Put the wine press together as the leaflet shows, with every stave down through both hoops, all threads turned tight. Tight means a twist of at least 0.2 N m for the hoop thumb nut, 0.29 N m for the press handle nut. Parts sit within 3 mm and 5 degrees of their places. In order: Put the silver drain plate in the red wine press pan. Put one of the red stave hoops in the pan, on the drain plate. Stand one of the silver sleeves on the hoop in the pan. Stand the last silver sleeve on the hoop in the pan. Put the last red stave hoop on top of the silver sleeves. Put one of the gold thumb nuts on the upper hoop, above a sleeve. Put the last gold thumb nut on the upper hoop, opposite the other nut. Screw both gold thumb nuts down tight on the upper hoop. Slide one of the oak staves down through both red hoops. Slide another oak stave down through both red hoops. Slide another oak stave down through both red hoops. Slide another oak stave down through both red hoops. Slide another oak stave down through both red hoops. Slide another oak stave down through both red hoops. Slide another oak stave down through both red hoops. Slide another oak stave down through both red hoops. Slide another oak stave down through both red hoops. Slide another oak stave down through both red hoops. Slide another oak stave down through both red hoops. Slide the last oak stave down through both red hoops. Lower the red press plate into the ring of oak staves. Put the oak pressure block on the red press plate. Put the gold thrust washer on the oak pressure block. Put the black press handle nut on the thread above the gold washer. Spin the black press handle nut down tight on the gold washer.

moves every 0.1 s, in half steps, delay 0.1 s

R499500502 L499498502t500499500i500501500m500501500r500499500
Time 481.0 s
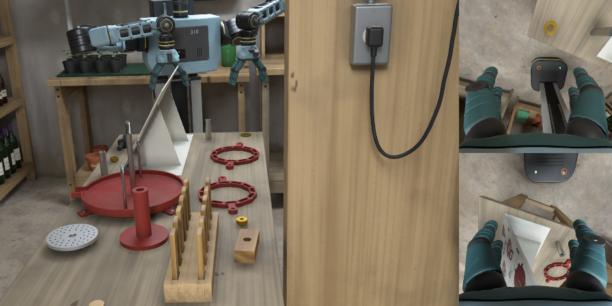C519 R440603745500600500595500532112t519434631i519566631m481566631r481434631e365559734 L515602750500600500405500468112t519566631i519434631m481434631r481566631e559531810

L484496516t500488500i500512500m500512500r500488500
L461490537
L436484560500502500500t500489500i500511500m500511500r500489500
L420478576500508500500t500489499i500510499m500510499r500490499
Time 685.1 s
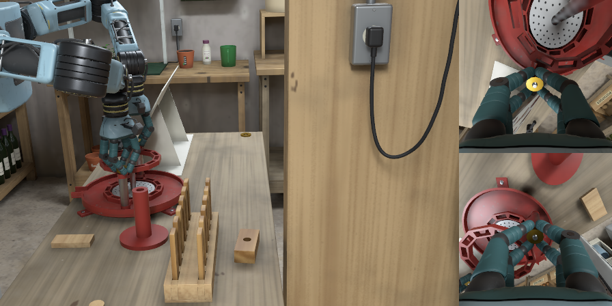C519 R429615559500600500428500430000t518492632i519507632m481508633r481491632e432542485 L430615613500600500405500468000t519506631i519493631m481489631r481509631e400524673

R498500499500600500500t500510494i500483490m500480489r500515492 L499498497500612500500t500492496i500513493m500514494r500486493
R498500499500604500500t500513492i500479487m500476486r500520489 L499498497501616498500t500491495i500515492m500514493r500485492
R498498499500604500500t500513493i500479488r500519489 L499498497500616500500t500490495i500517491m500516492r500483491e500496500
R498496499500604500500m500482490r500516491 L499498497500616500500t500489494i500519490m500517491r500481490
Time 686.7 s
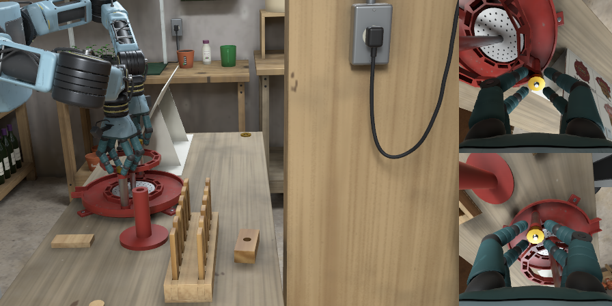C519 R429615560500600500407500536031t518477631i519524631m481524631r481477631e431545485 L430615613500600500441500581026t518522631i519479631m481479631r481522631e400523673

R498498499500400500500t500499500i500499500m500500501r500499500 L498498499501388498500t500499500i500501500m500501500r500499500
R497500501500396500500t500505500i500495500m500495500r500505500 L497498501501386498500t500495500i500505500m500505500r500495500
R498500499500396500500t500505500m500495500r500505500 L497500501500386500500i500505500e500502500
R498498499500396500500t500505500i500495500m500494500r500505500 L497500501500384500500t500495500i500505500m500505500r500495500
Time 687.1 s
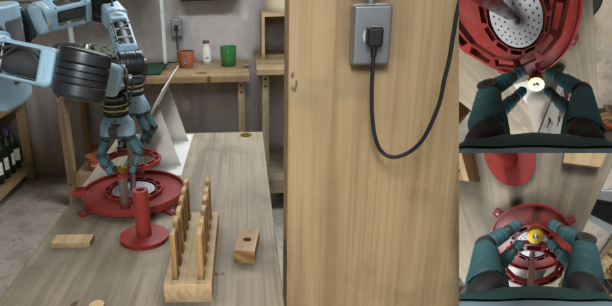C519 R429615560500600500403500476034t518474631i519525631m481525631r481474631e432543485 L430615613500600500404500527026t518521631i519479631m481479631r481521631e400524673

R498498499500398500500t500504500i500495500m500494500r500505500 L498500499500384500500t500495500i500505500m500505500r500495500
R498498499500420500500t500504500i500495500r500505500 L498498499500410500500t500495500i500505500m500505500r500495500
R498500499501454498500t500504500i500495500m500494500r500505500e502490501 L498498499500448500500t500495500i500505500m500505500r500495500
Rt500504500i500495500m500494500r500505500 Lt500495500i500505500m500505500r500495500
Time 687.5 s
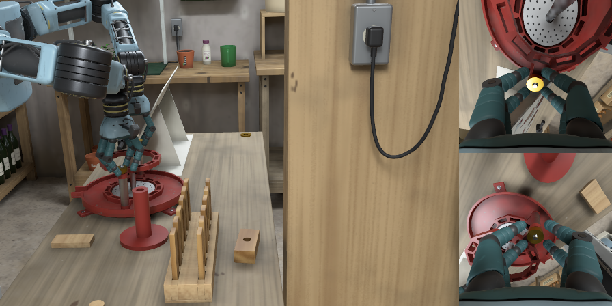C519 R429615559500600500431500428024t518480631i519520631m481519631r481480631e432541485 L430615613500600500407500464014t518515631i519485631m481485631r481516631e400524673

Rt500504500i500495500m500494500r500505500 Lt500495500i500505500m500505500r500495500
Rt500504500i500495500m500494500r500505500 Lt500495500i500505500m500505500r500495500
Rt500504500i500495500m500494500r500505500 L498500499t500495500i500505500m500500499r500495500
Rt500504500i500495500m500494500r500505500 Lt500495500i500505500r500500499
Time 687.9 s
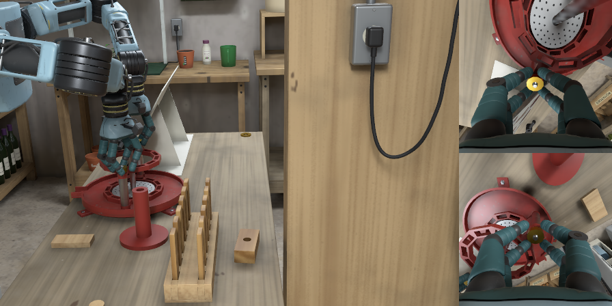C519 R429615559500600500434501425014t518484631i519514631m481513631r481485631e432541485 L430615613500600500408500460003t518509631i519490631m481488632r481511631e400524673

Rt500504500i500495500m500494500r500505500 Lt500496500i500505500m500499499r500500499
R498498499500506500500t500504500i500495500m500494500r500505500 L498500499500506500500t500497498i500505498m500507498r500493497e501492498
R498500499500536500500t500504500i500495500m500495499r500505500 L498500499500540500500t500494496i500510494m500514495r500486495e501492498
R498500499500570500500t500504500i500495500r500501500 L498498499500578500500t500492495i500514492m500517493r500483493
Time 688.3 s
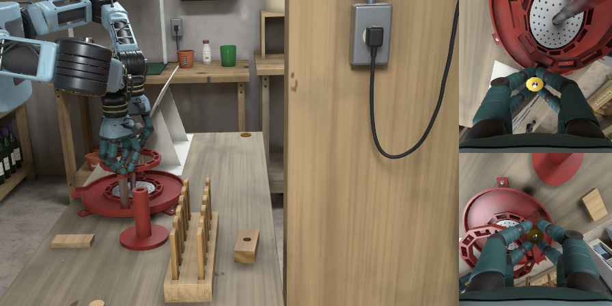C519 R429615559500600500432501427004t518489631i519509631m481508632r481490631e432541485 L430615613500600500407500463000t518506631i519493631m481488631r481510631e400524673

R500500500500594500500t500501500i500499499r500501499 L498498499500604500500t500491495m500516493r500484493
R500498500500602500500t500504498i500492496m500489495r500508496 L499498497500614500500t500491495i500516491m500516492r500485492e503500499
R498500499500604500500t500509495i500485492m500481490r500516492 L499498497500616500500t500490495i500517490m500517491r500483491
R498500499500604500500t500513493i500479488m500476487r500521489 L499498497500616500500t500489495i500518490m500518491r500483491
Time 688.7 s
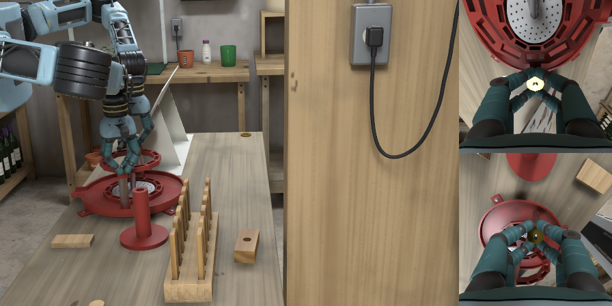C519 R429615560500600500403500474000t518491631i519507631m481507632r481493630e431543485 L430616614500600500403500523000t519505630i519494630m481493630r481506630e400524673

R498498499500604500500t500512494 L497496497500616500500m500517491e501498498
R499498497500598500500t500510495i500483490m500482490r500516491 L497496497500610500500
R499498497500568500500t500504498i500490495m500489494r500509495 L497496497500578500500t499495497i500511494m500510495r500489494
Rt500493501i500505500m500503498r500496499 Lt499505500i500498499m500498500r500502499
